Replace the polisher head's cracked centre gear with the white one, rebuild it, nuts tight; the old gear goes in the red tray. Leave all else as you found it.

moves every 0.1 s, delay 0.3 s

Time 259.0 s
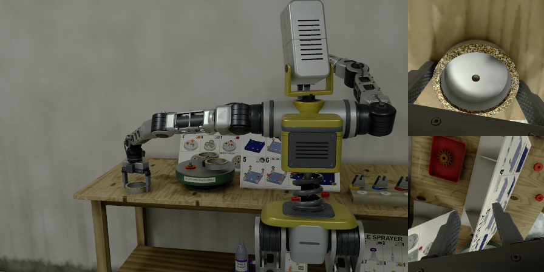C512 R609555691500600500527500404045e644522631 L421642665500600500589500454110e460561610

L500500500500500500490
L500500500500500500490
L500500500500500500490
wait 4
L501494500
L504487501
L512477502500502500500
L521470502500504500500
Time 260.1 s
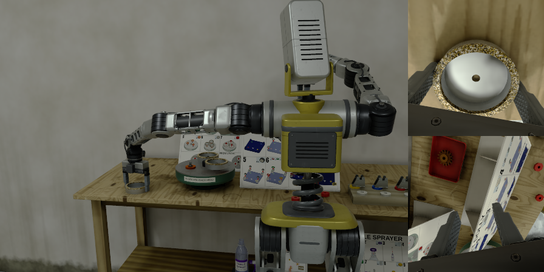C512 R609555691500600500527500404045e644522631 L421642665500600500589500454099e460561610

L532466504500505500500
L539466505500506500500
L542466505500507499500
L543466505500507499500
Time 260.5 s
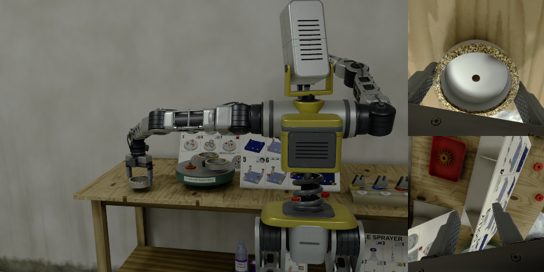C512 R609555691500600500527500404045e644522631 L425636666500600500588500452099e457556604

L545468506500506500500
L546470506500506500500
L548474506500507499500
L549478506500507499500
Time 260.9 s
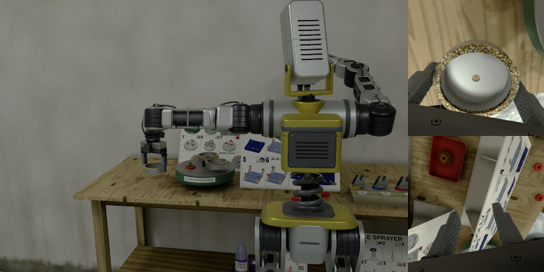C512 R609555691500600500527500404045e644522631 L442621667500600500583500444099e456552597

L549483507500507499500
L546490506500506499500
L535502504500505499500
L522512503500503500500
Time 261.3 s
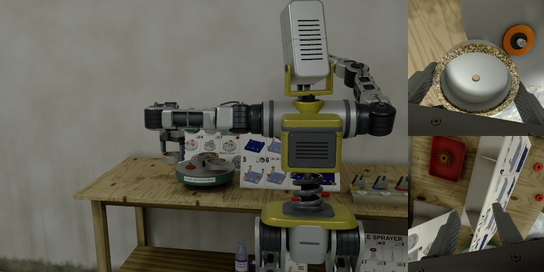C512 R609555691500600500527500404045e644522631 L462610670499600500577500436099e456552598

L510514501
L504511500
L501505499
hold
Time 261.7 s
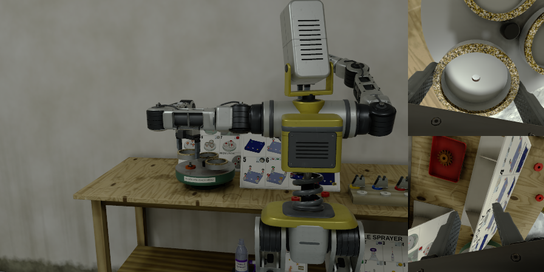C512 R609555691500600500527500404045e644522631 L480609672500600500571500430099e457553603

L500498500
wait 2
L500500500
L500501500
L500502500
L500503500
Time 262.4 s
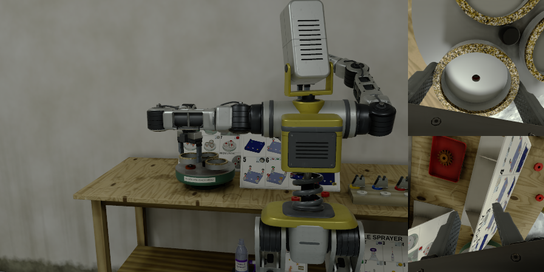C512 R609555691500600500527500404045e644522631 L481612672500600500571500430099e457554604

L500503500
L500503500
L500503500
L500504499
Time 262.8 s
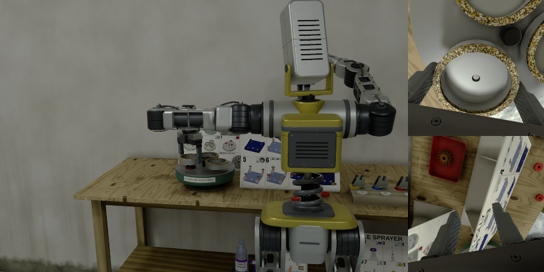C512 R609555691500600500527500404045e644522631 L481614672500600500571500430099e457554604

L500504499
L500503500
L500503500
L500503500
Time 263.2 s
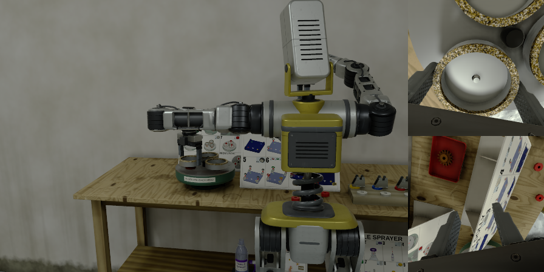C512 R609555691500600500527500404045e644522631 L481616672500600500571500430099e457554604

L500501500
hold
hold
L500501500500501500511
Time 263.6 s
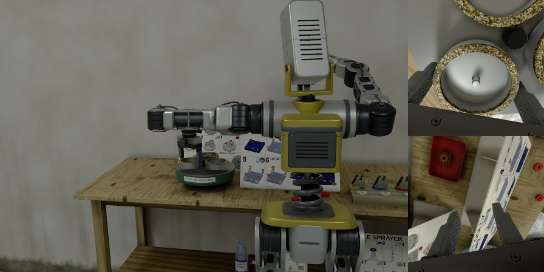C512 R609555691500600500527500404045e644522631 L481618672500600500571500430099e457554604

hold
hold
hold
hold
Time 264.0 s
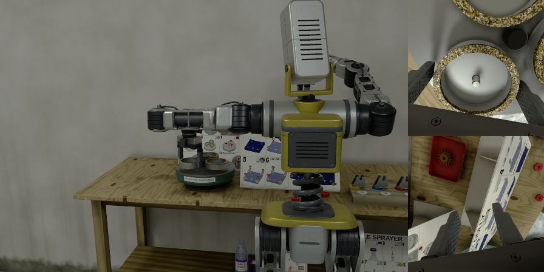C512 R609555691500600500527500404045e644522631 L481618672500600500571500429110e457554604

hold
L500492500
L501484499
L505478497500498500500
L512476494500497500460
L525482488499495500460
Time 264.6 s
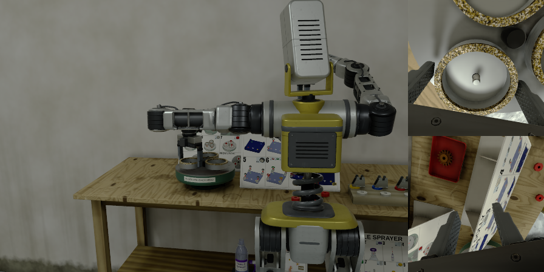C512 R609556691500600500527500404045e645522631 L481616672500600500571500429110e457554604

L536489483499493500460
L543496479500492500467
L547499477500492499500
L549500476500491499500
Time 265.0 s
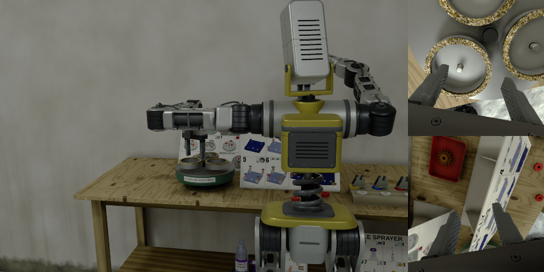C512 R609555691500600500527500404045e644522631 L489607668500600500575500434064e457553603

L548500476500491500500e505503517
L548501477499491500500e507503523
L548501477499491499500e510503527
L548502476500492499500e515507531
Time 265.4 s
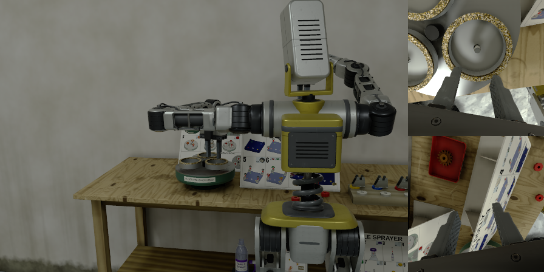C512 R609555691500600500527500404045e644522631 L509607657500600500583501444041e458554606

L548504476500492500500
L547509477499491500500
L546514478499491499500
L545518478500491499500
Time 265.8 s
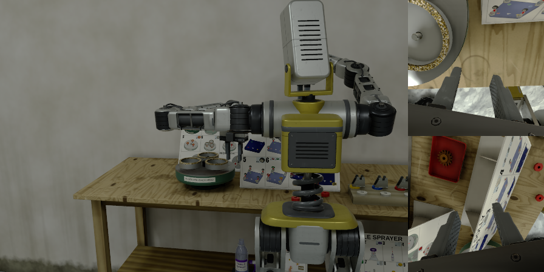C512 R609556691500600500527500404045e644522631 L530607647499600500589501455041e463556617

L545520477500491499500
L545520478500491500500
L545519478500491500500
L544519478500491499500
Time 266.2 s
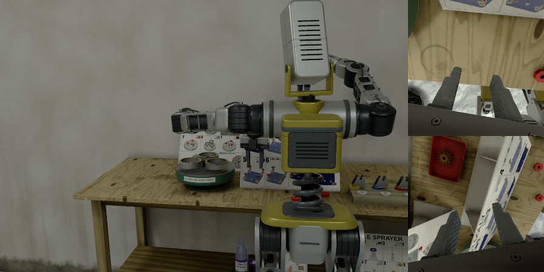C512 R609555691500600500527500404045e644522631 L550614637500600500594500467041e476563635

L544520478500491499500e553521517
L542521479500492499500
L538521481500492499500
L528520486500493499500
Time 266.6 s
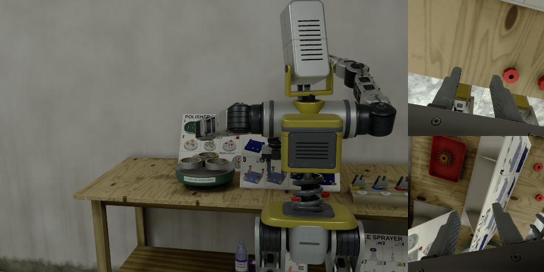C512 R609555691500600500527500404045e644522631 L570623627499600500598501480041e499574648

L517517491500495500500
L507510496
hold
hold
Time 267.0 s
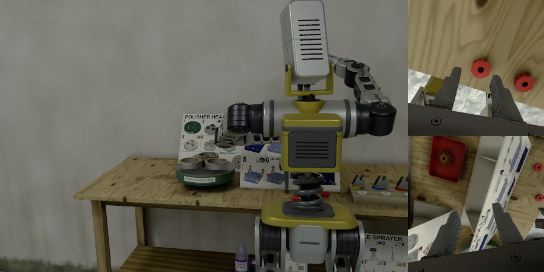C512 R609556691500600500527500404045e645522631 L584632619500600500600500491041e519583650

hold
L500502500
L500506500500501500500
L500510501500503500500
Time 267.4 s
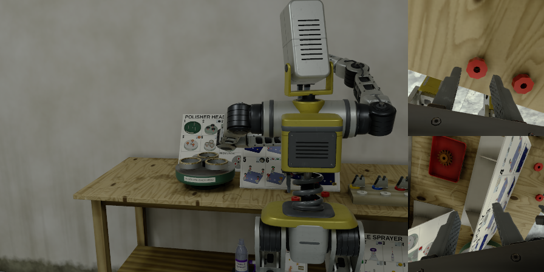C512 R609555691500600500527500404045e645522631 L585633619500600500600500492041e521585650

L500512501500504500500
L500513501500503500500
L501513501500503500500
L500511500500503500500
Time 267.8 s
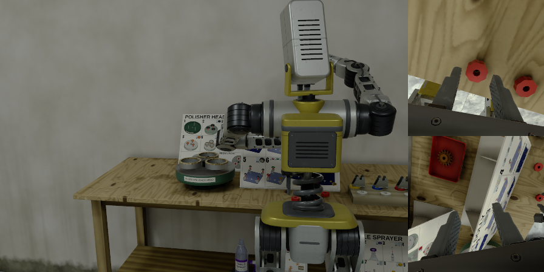C512 R609555691500600500527500404045e645522631 L585636619500600500600500490041e520586649

L500507499
L500504500500501499500
hold
hold
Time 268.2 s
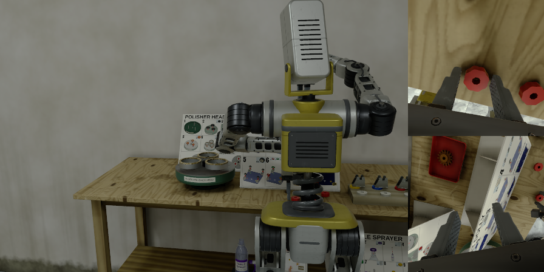C512 R609555691500600500527500404045e645522631 L586641619500600500599500485041e520587648

hold
L500500500500500500460
hold
hold
hold
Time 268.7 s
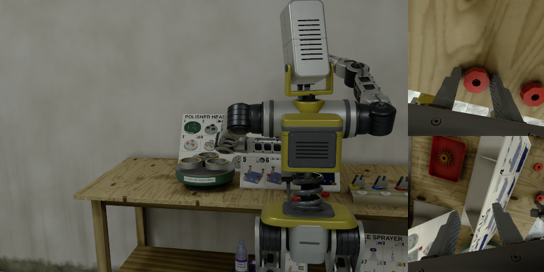C512 R609555691500600500527500404045e645522631 L586642619500600500599500484041e519588648

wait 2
L500494501
L498489502
L491484508
L484480514500499501500
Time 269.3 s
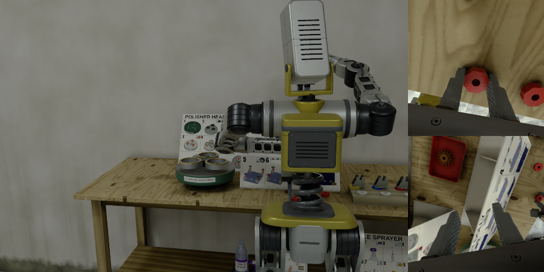C512 R609555691500600500527500404045e645522631 L586642619500600500599500484030e519588648

L475479522500498501500
L469480527500498500500e460477498
L466481530e455474494
L465480530500498500500
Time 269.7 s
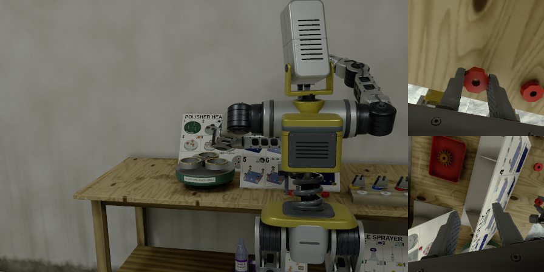C512 R609555691500600500527500404045e645522631 L582635623500600500599500485030e515584649

L464480530
L465481531500498501500
L465481531500498501500
L465480531500498500500
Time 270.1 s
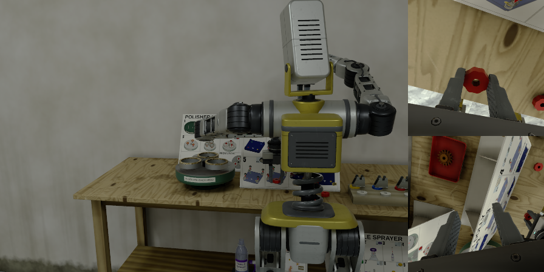C512 R609555691500600500527500404045e645522631 L569628634500600500599499487030e496573647

L465480530500498500500
L465480530
L465481531500498501500
L464482531
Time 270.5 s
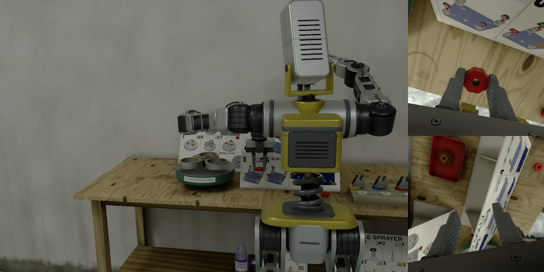C512 R609555691500600500527500404045e645522631 L552618649500600500600500491030e480565638

L464484531501498500500
L464487532501498500500
L463492532500498501500
L462495533500498501500
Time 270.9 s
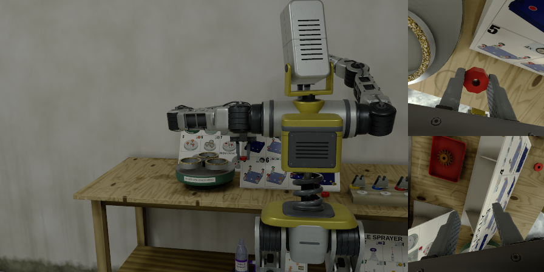C512 R609555691500600500527500404045e645522631 L537609662500600499600500493030e472559631

L462496533500498500500e497493497
L462497533501498500500e499495499
L464500531501498501500
L468505527
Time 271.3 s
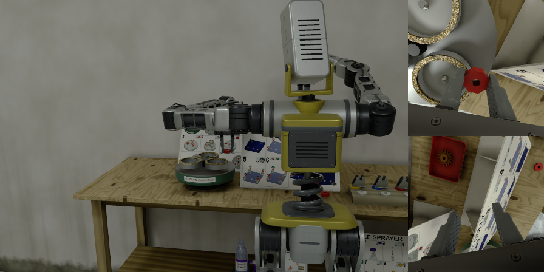C512 R609555691500600500527500404045e645522631 L522606675500600499600500496030e469557627

L477512520
L487517512501499500500
L494516506
L499512502
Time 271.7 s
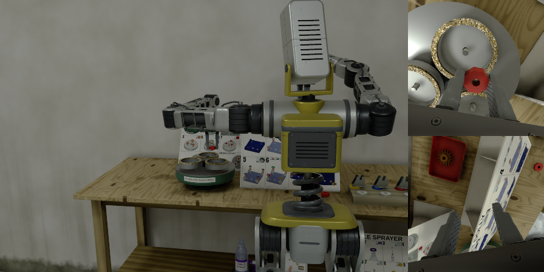C512 R609555691500600500527500404045e645522631 L505605690500600499600500499030e469556628

L500507500
hold
hold
hold
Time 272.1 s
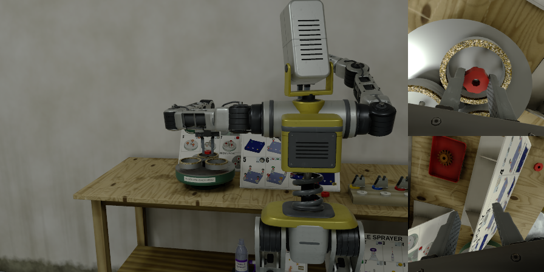C512 R609555691500600500527500404045e645522631 L501612694500600500600500499030e470558629

hold
L501501499
L501503499
L500504500
L499505500
L500505500
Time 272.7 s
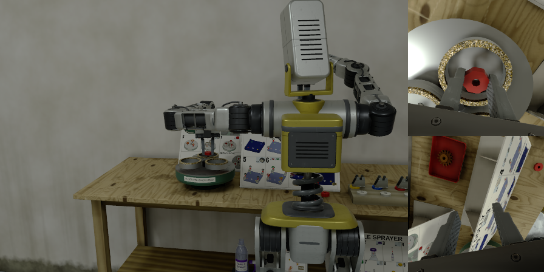C512 R609555691500600500527500404045e645522631 L501612694500600500600500499030e470559628

L500505500
L500505500
L500504500
hold
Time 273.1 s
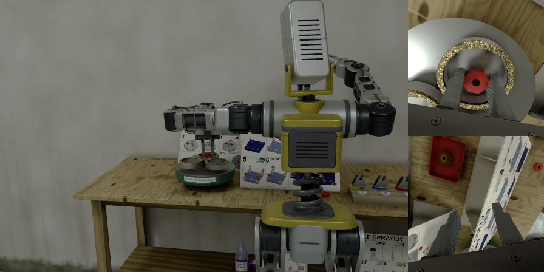C512 R609555691500600500527500404045e645522631 L501614694500600500600500499030e470559628

hold
L501502500500521500500
L501502500500541500500
L501502500500549500500
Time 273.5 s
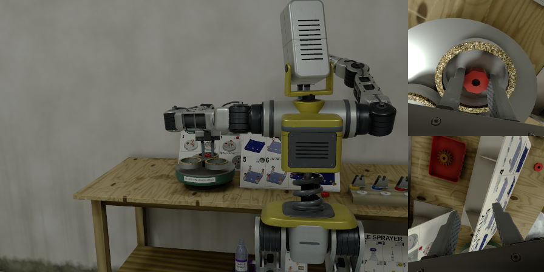C512 R609555691500600500527500404045e644522631 L501616694500600500600500499030e470560628

L500502500500550500500e500496501
L500502500500550500500
L500502500500549500500
L501502500500549500500
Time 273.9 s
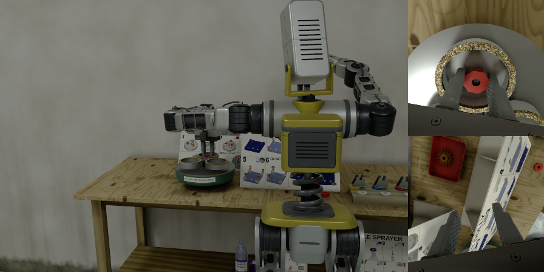C512 R609555691500600500527500404045e644522631 L501616694500600500583500445030e470560628

L501502500500550500500
L500502500500550500500
L500502500500550500500
L500502500500550500500
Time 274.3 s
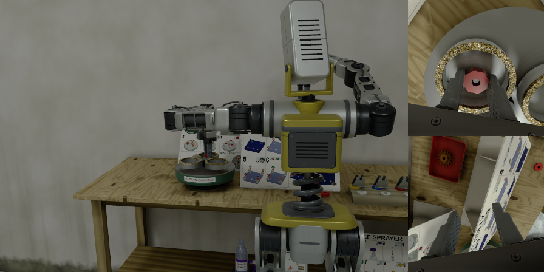C512 R609555691500600500527500404045e645522631 L501616694500600500525500403030e470559628

L500502500500550500500e500496501
L501502500500549500500
L501502500500549500500
L500502500500550500500
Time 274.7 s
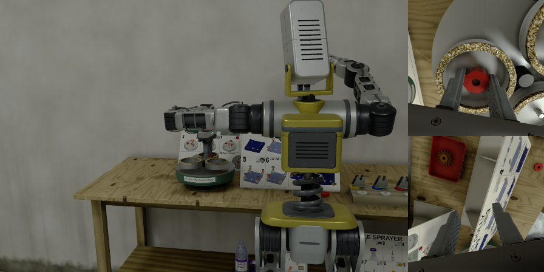C512 R609555691500600500527500404045e644522631 L501616694500600500452500412030e470559628

L500502500500550500500
L500502500500550500500
L501502500500547500500
L501502500500533500500
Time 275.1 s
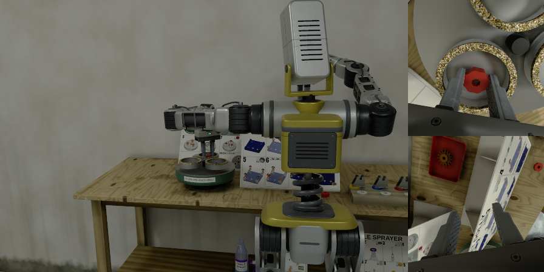C512 R609555691500600500527500404045e644522631 L501616694500600500405500468030e470558629

L501502500500518500510
L501502500500508500500
L500501501
hold
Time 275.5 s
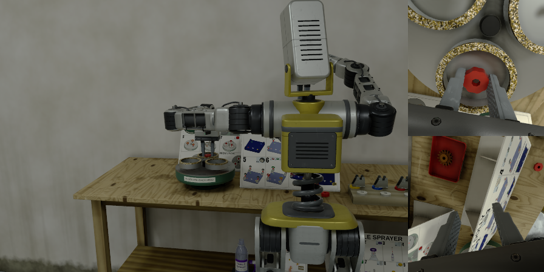C512 R609555691500600500527500404045e644522631 L501616694500600500402500521030e470559629

hold
hold
L500500500500477500500e500498500
L500500500500454500500
L500500500500446500500
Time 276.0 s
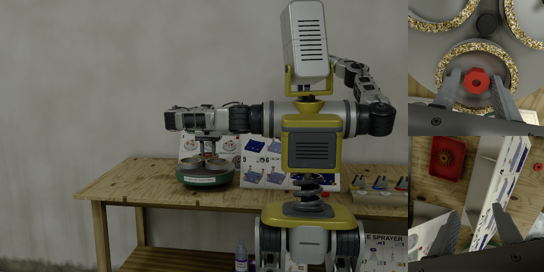C512 R609555691500600500527500404045e644522631 L501616694500600500404500528040e470559629

L500500500500445500500
L500500500500445500500e500497501
L500500500500445500500
L500499500500445500500
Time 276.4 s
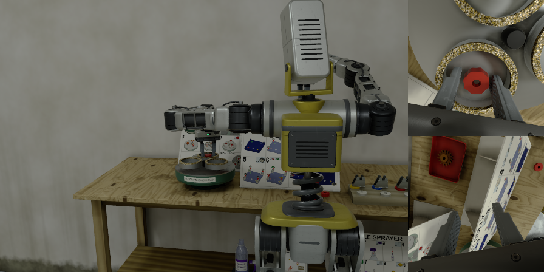C512 R609555691500600500527500404045e645522631 L501616694500600500407500465040e470559629

L500500500500445500500
L500500500500445500500
L500500500500445500500
L500500500500445500500
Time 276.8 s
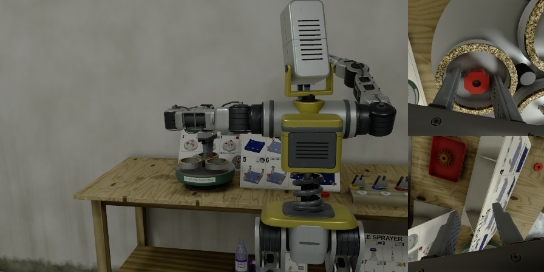C512 R609555691500600500527500404045e644522631 L501616694500600500464500407040e470559629

L500500500500445500500e501498502
L500500500500445500500
L500499500500445500500
L500500499499445500500
